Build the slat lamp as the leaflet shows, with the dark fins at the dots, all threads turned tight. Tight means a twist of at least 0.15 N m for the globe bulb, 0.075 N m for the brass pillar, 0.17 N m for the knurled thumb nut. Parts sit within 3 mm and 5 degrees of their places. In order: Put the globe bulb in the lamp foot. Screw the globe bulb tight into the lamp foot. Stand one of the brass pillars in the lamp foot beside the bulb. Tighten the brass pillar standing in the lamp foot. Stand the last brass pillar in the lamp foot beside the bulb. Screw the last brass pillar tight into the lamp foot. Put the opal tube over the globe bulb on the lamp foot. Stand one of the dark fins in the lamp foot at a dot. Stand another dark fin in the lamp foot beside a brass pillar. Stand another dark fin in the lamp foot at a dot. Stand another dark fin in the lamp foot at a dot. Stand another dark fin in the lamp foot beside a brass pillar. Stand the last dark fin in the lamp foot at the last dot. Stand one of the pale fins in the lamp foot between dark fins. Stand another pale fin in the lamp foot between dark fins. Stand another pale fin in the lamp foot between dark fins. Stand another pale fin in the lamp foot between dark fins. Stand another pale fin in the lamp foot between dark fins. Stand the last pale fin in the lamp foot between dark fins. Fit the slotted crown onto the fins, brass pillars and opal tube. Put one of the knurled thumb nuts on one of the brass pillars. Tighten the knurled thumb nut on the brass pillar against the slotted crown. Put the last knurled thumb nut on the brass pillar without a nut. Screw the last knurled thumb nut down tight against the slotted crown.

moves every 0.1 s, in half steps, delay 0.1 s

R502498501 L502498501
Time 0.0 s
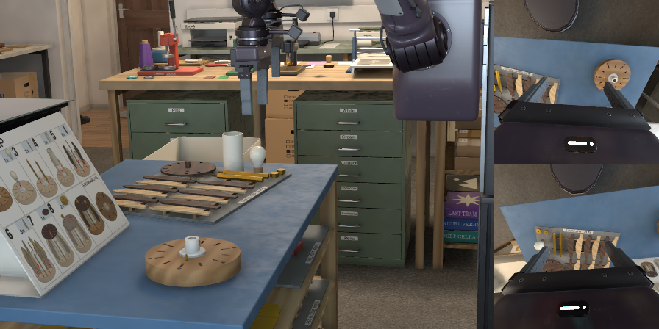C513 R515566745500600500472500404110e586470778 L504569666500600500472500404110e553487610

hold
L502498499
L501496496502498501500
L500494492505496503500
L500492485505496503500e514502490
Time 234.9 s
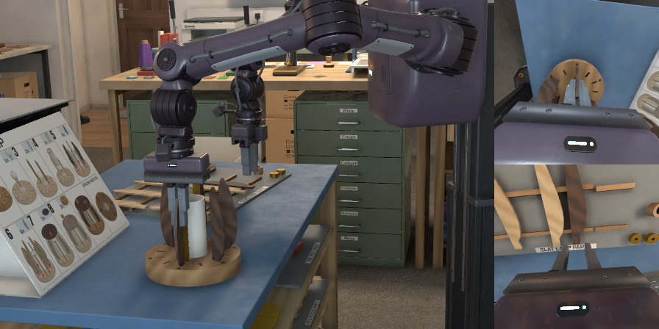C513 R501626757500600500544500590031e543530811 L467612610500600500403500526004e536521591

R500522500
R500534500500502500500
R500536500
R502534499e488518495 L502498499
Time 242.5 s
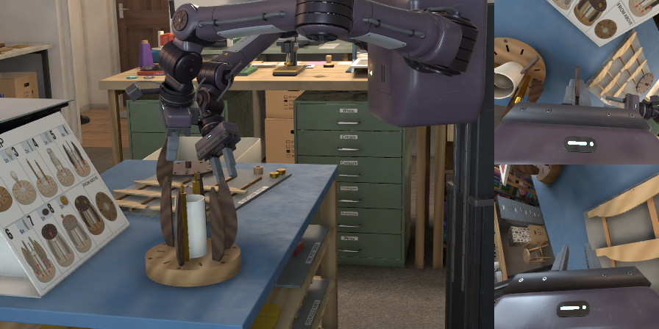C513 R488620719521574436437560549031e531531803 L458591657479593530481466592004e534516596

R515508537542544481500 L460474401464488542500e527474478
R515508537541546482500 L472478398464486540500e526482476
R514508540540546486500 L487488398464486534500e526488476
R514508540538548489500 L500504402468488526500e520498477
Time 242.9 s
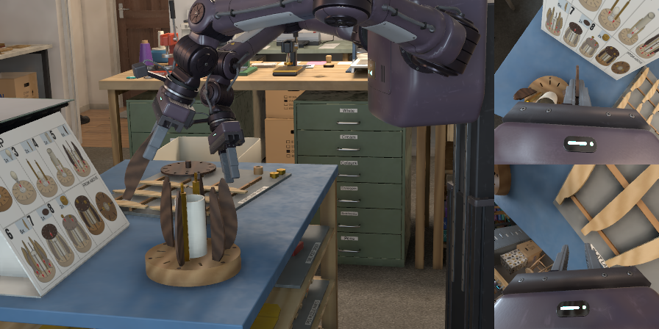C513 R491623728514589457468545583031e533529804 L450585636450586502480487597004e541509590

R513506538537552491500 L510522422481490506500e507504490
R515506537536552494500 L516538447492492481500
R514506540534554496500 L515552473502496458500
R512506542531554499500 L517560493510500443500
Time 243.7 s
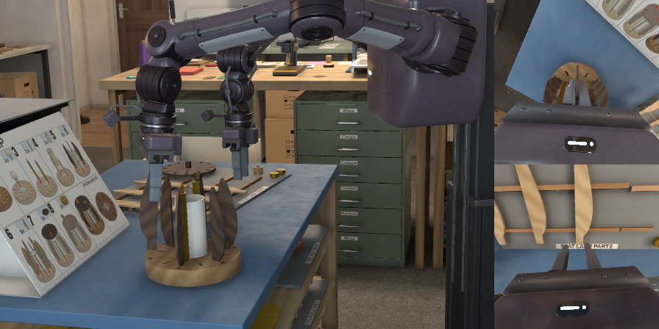C513 R495626745500600497540502592031e533527804 L455603621494600498474500597004e532515601

R507498504504506501500
L505500496501500498500
hold
hold
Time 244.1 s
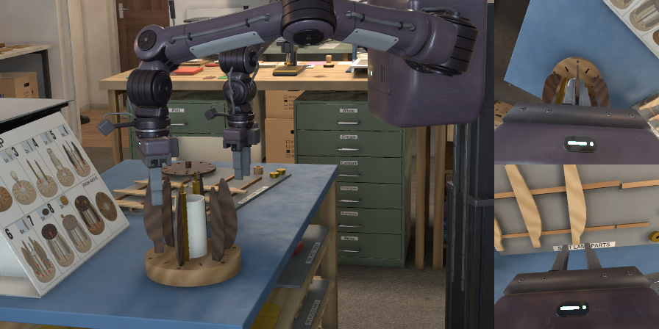C513 R496626746499600500544500590031e532527804 L456604621500600500474500597004e528517607

L502500499
hold
hold
hold
hold
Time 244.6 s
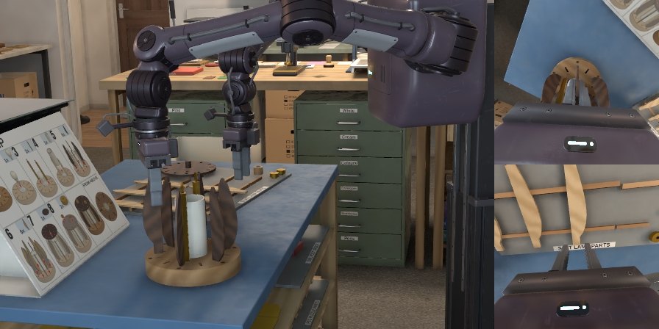C513 R496626746500600500544500590031e532527804 L456604621500600500474500597004e528518607

L504498499
hold
L504500499
L504502501
L504504501
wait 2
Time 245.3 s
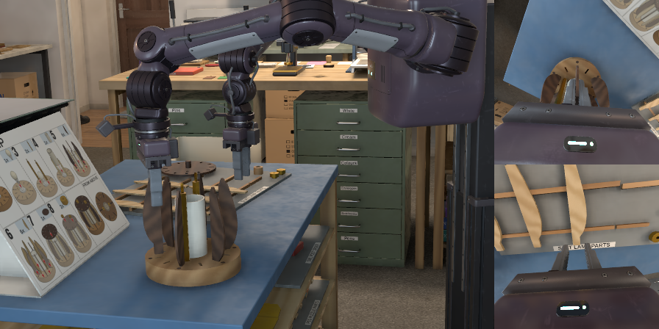C513 R496626746500600500544500590031e532527804 L456605621500600500474500597004e528518607

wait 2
L504500499
L504504499
L504508499
L504508499
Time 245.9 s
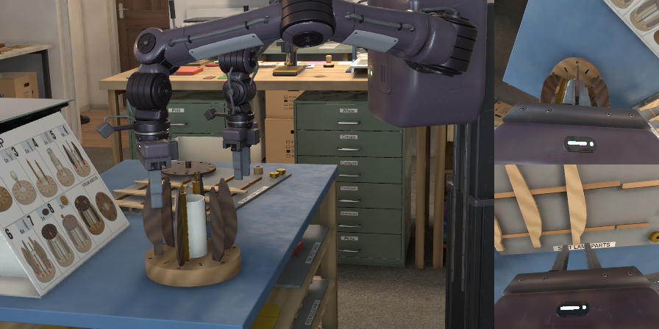C513 R496626746500600500544500590031e532527804 L456606621500600500474500597004e528518607

L504508499
L504510499
L504512499
L504512499
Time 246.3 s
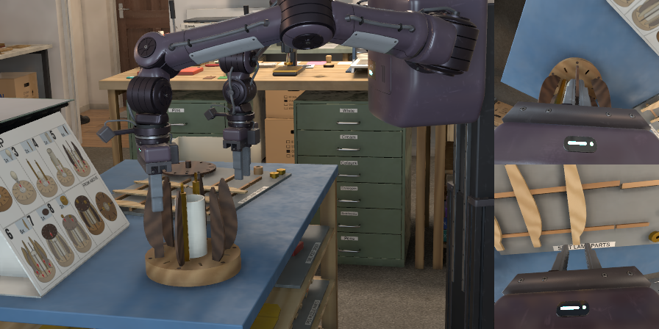C513 R496626746500600500544500590031e532527804 L456608622500600500474500597004e527519607

L504510499
L504510499
L504508499501500502500
L504506499
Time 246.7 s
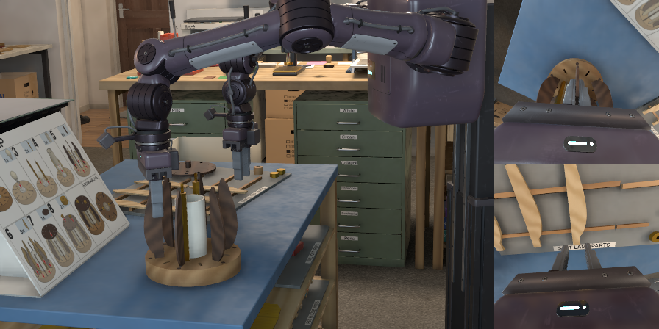C513 R496626746500600500544500590031e532527804 L456611622500600500474500597004e527521607

hold
hold
hold
R502504499e491494490 L504500499500500500510
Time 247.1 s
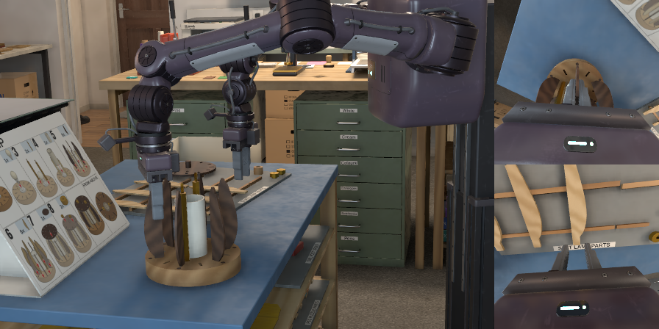C513 R496626746500600500544500590031e532527804 L456611621500600500474500597004e527521606

R504510499 L504500499500498500505
R501522498
R501534498499502498500
R502538499
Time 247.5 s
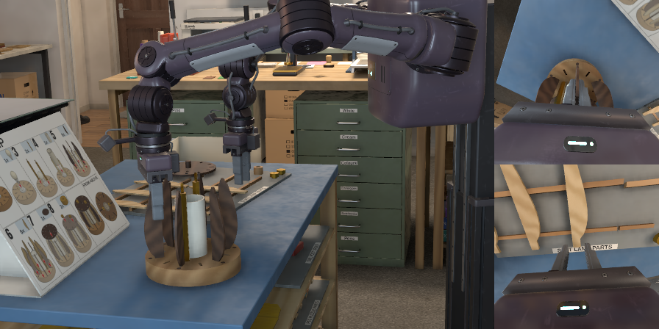C513 R496630746500600500544500590031e531527803 L456612621500600500473500596009e527522606

R502534499e490526495
R504522499e496526499
R504512499501500502469 L504498499
hold
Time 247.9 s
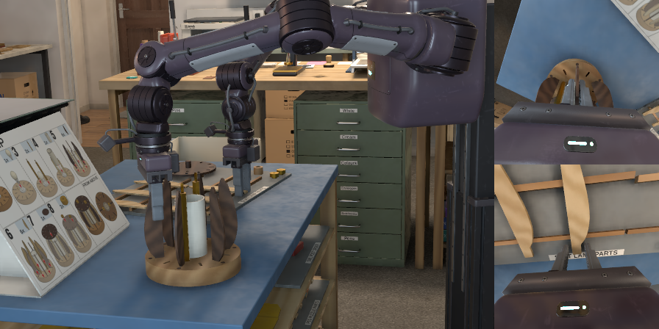C513 R496637746501600500545500590031e530532802 L456612622500600500473500596008e527521606

hold
hold
hold
hold
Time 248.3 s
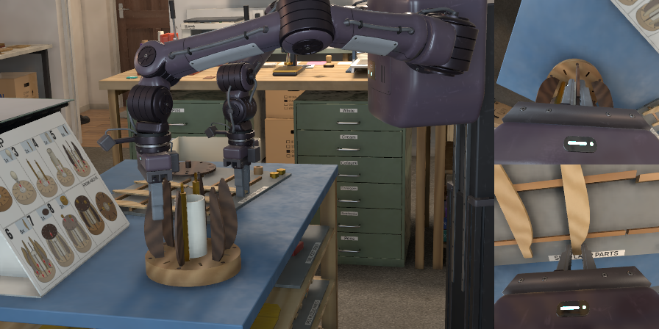C513 R496637746500600500544500590017e530532802 L456611621500600500473500596008e527521606

L504498499
R502492499 L504492499
R502486499 L504482499
R501474498498496501500 L504464499
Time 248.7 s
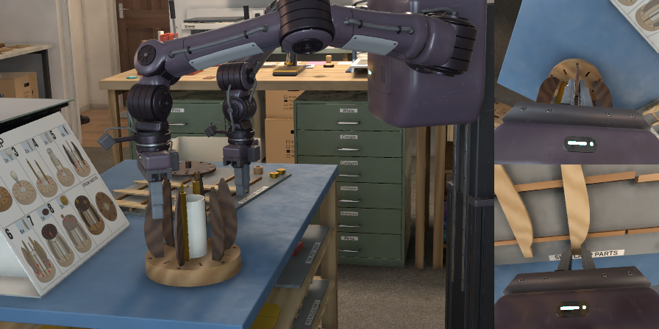C513 R496636746500600500544500590017e530532802 L456610621500600500473500596008e527521606

R500462494496492499500 L506446498
R497460482492480500500 L506434498
R495466470486466502500 L504434499
R493472460480454504500 L504446499
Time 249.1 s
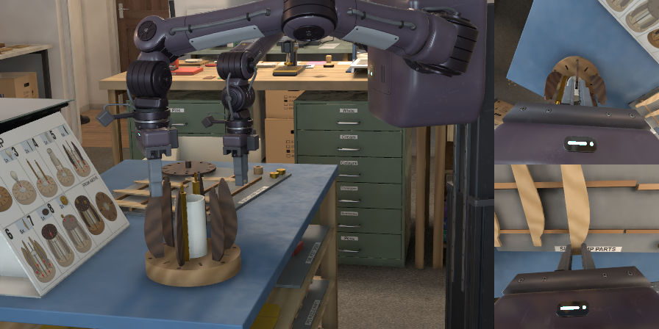C513 R495629743500600495533505594017e532530804 L456598621500600500473500596008e529516606

R491478455476448505500 L505462503502502499500e501476518
R488480451474446510500 L506478513506504498500e503480516
R488480451472444512500 L510488526510504497518e496492516
R490480453471446515500 L518490553519508494500
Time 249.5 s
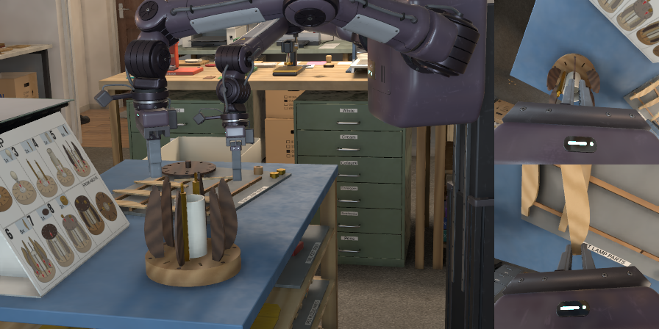C513 R493624733501597477493523597017e534530805 L456591624501600503475497597008e530510608

R490478453472448517500 L525486578531514491500
R490478451471448521500e500498500 L530484595538518487500e492504517
R490478451471450523500 L531484604542520486500e490506522
R490476451470452526500 L532484607545520485500
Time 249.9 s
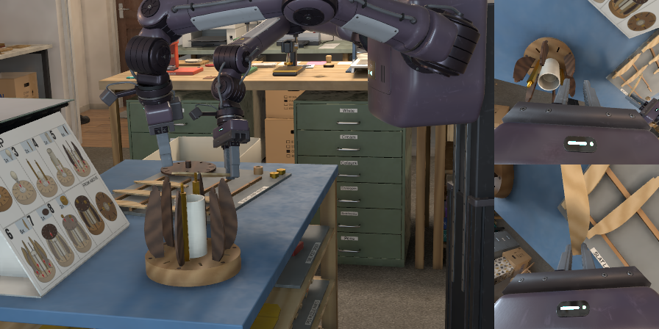C513 R490620722501590456452539579017e535530806 L461588642510596526485476596026e530509609

R490476451471454527500 L532484607545520485500
R490476451472454531500 L531482606545520485500
R490478453472458531500 L529482600544520485500
R491478457476464530500 L527484584536516487500
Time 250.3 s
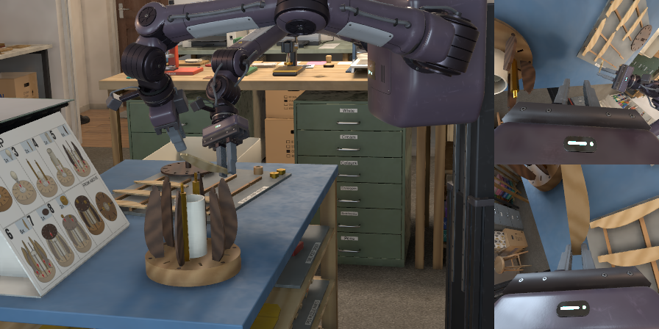C513 R487615712502579438420539546017e535531806 L466584666527580554494446584026e527514613

R493480462479470527500 L522486567529512492500
R496486474486480517500 L516492539519508494500
R500492485492490509500 L509496518512504497500
hold
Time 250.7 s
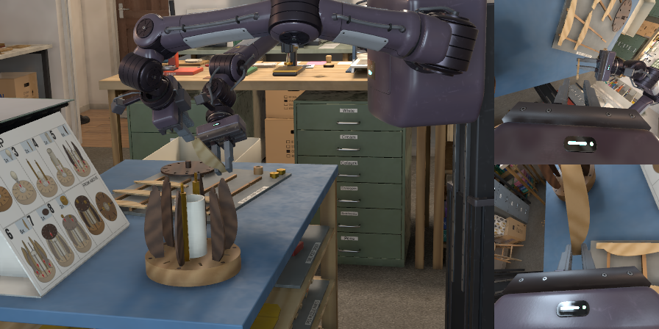C513 R485611705503570428408530525017e534533805 L470582679536567564497432573026e524518618

hold
hold
L507502502
L509508508502500499500
L513516517
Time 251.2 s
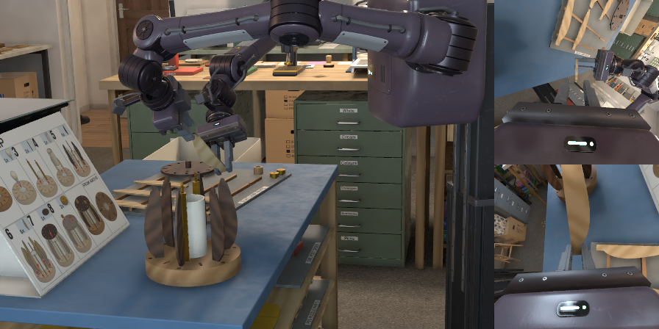C513 R485611705503569428407529524017e534533806 L470582679536566565497431572026e524519618

L519526528504498499500
L523534535504498499500
L526536538
L525532534502500499500
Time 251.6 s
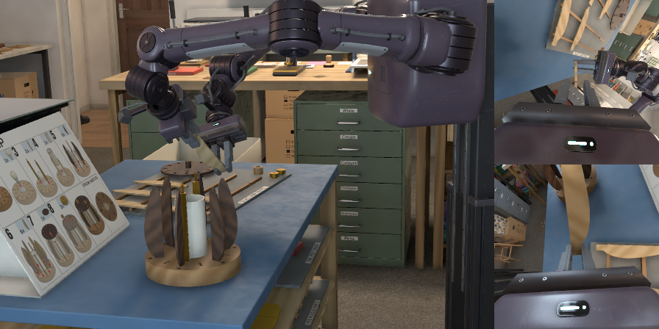C513 R485611705503569428407529524017e534533806 L473588685537564567496429570026e523525616

L521526527
L516518518
L511508509500500500474
L507502502
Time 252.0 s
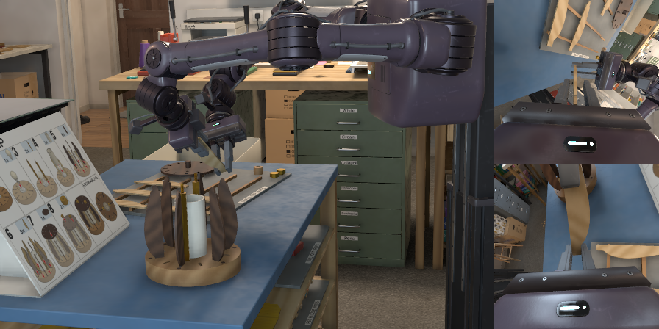C513 R485611705503569428407529524017e534533806 L476594692537564567496429570026e523530615

hold
hold
hold
hold
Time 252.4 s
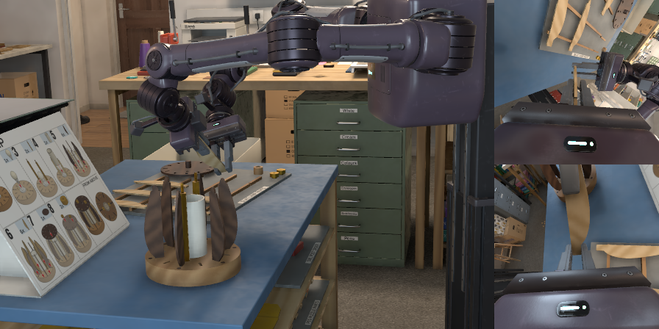C513 R485611705503569428407529524017e534533806 L477595692537564567496429570007e523531615

R503500495500500500513
hold
hold
hold
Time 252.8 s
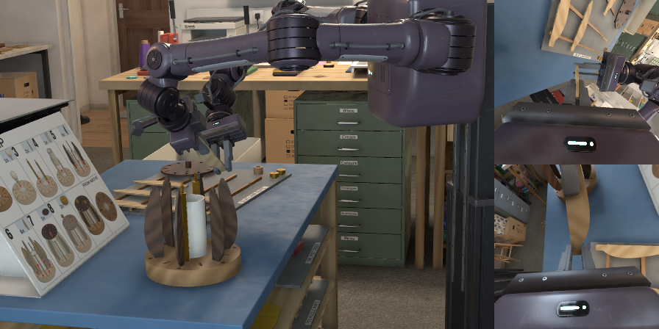C513 R485611705503569428407529524017e534533806 L476595692537565566496430571004e523530616

hold
hold
R502498499
R503494503
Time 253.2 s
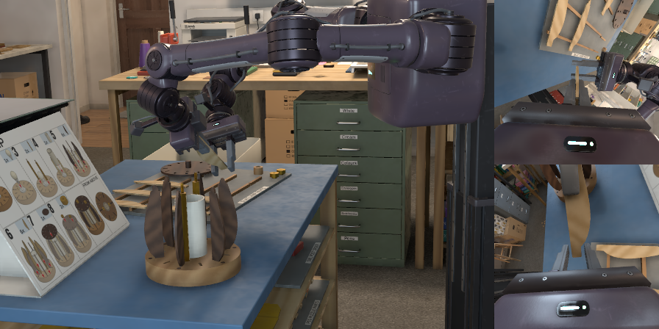C513 R485611705503569428407529524030e534533805 L477595692537564567496429570004e523531615

R503490510 L503500495
R503482518500502500500 L498498486497500503500
R502476527503506497500 L488498472492500509500
R500482529508518491500 L475500449486500515500
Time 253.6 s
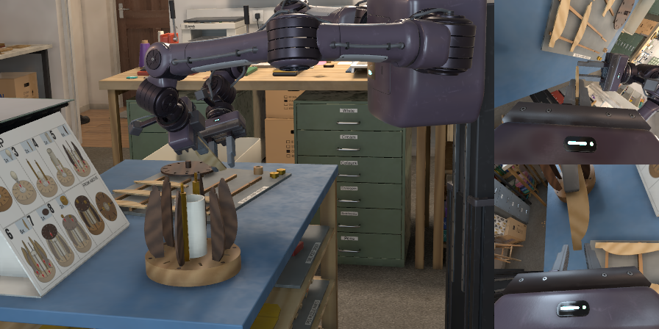C513 R485609708502569428408530525030e536532807 L475595691536566566497430571004e523530615

R498494528514532485500 L460502426479500521500
R499508525519546480500 L448504409472500527500
R500518521522556475500e498490499 L444508402469502530500
R499524519524560474500 L441510400467504529500
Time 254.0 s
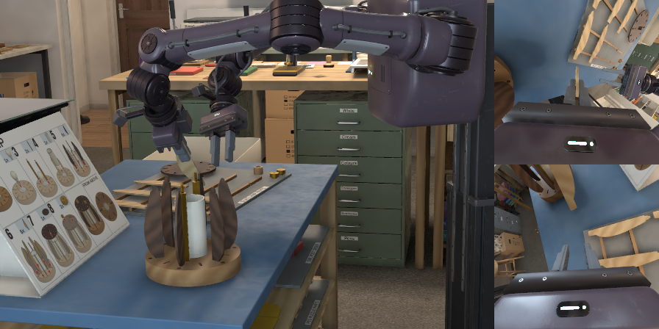C513 R485609714493578437424536553030e540532810 L465596674524581553508444582004e524523615

R501524516526560474500 L440512401464504527500
R503526516526558474500 L439512399459504525500
R503528518526558476500 L445512399458504521500
R505528517528560475500 L459514402459506516500
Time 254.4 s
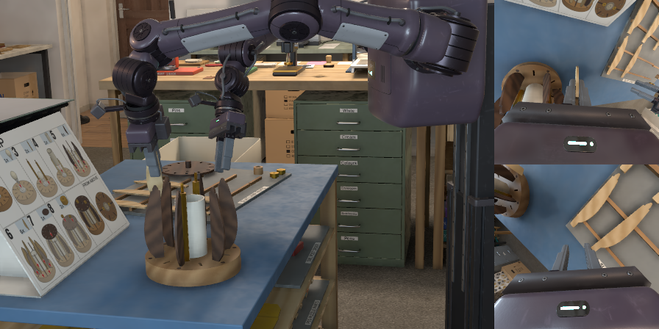C513 R484615719486590459464534587030e536530807 L451598651508596527519472594004e524517621

R505528515528560475500 L475516407462506513500e491520532
R505528515526558476500 L501518427472506510500e496516495
R506528513526558476500 L528518446481504506500e504504463
R509524510525554478500 L544514464
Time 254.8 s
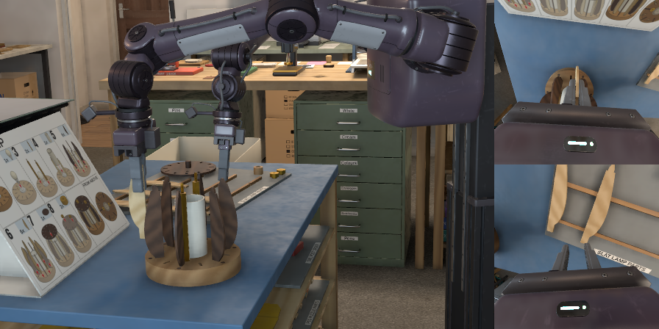C513 R485622723491598484511517598030e525528797 L447602634500600503525497597004e523518624

R509518508520548484500e461498447 L548508480
R506512507514534490500 L537504491500500500500
R504506505509518495500 L524502497
R501502504504508499500
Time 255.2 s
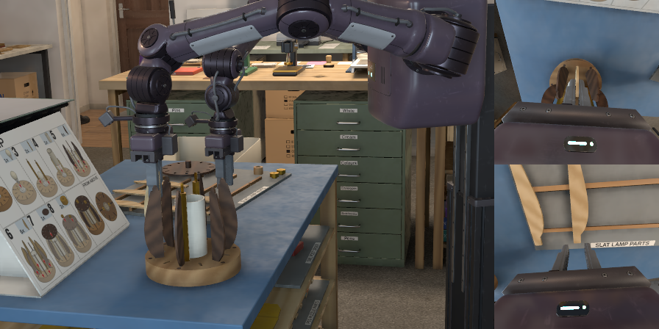C513 R486625724500600499542501591030e517528787 L455604629499600500525500597004e527515612

R502502501
R502500499
hold
hold
hold
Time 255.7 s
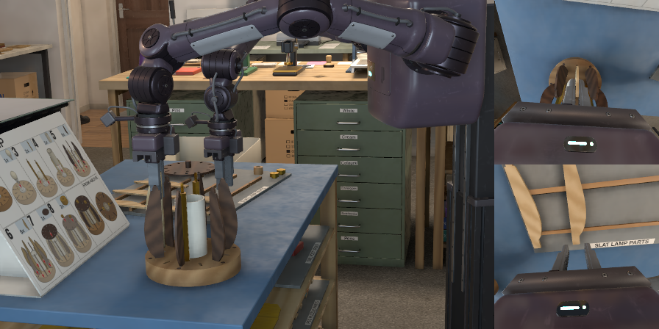C513 R486626724500600500544500590030e516528785 L455604630500600500525500597004e527515611

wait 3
L504504501
L503508503
L502506501501500502500
hold
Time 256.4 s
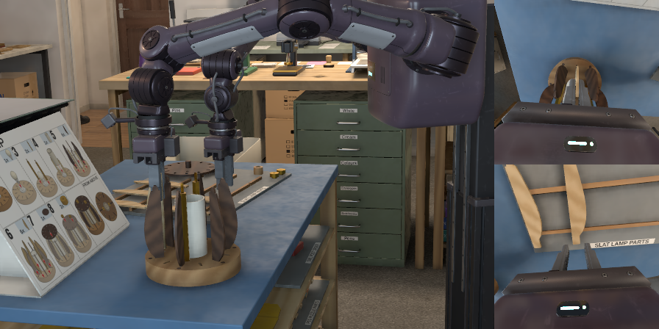C513 R486626724500600500544500590030e516528785 L455605630500600500525500597004e527515611

hold
hold
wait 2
L504498501
hold
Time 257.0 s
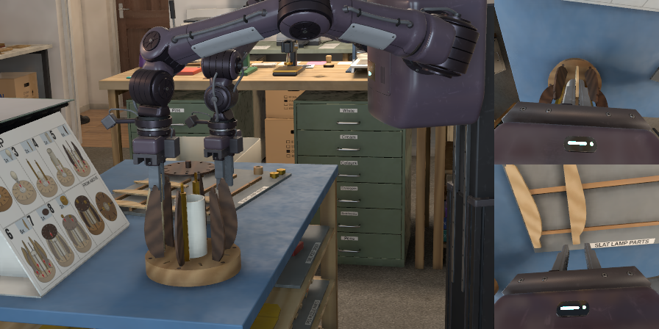C513 R486626724500600500544500590030e516528785 L455605630499600500525500597004e527515611

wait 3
L502500499
L502504499
L504508501
L504510499
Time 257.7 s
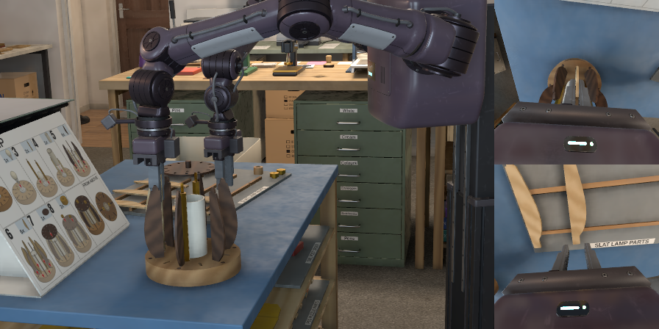C513 R486626724500600500544500590030e516528785 L455606630499600500525500597004e527516611

L504510499
L504514501
L504498499
hold
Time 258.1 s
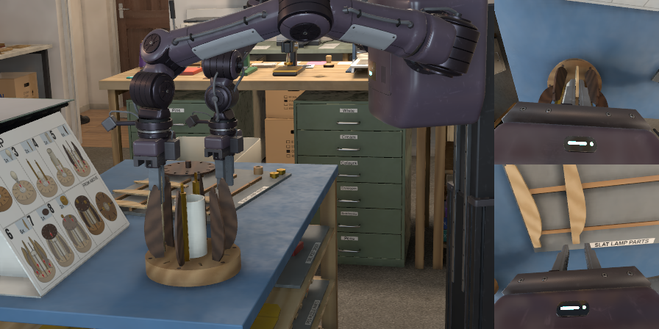C513 R486626724500600500544500590030e516528785 L455607630499600500525500597004e527516611

L502496499
hold
hold
hold
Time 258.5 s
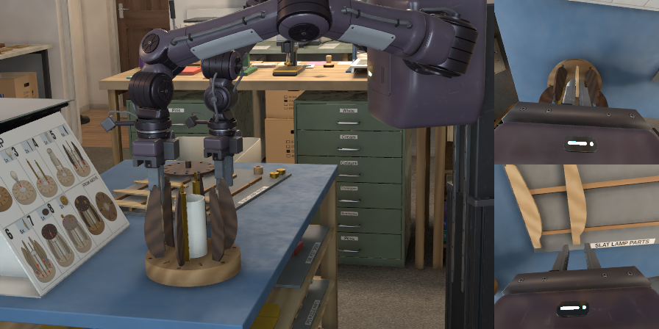C513 R485626724500600500544500590030e516528785 L455607630499600500525500597004e527516611

hold
L503500497
L505502496
hold
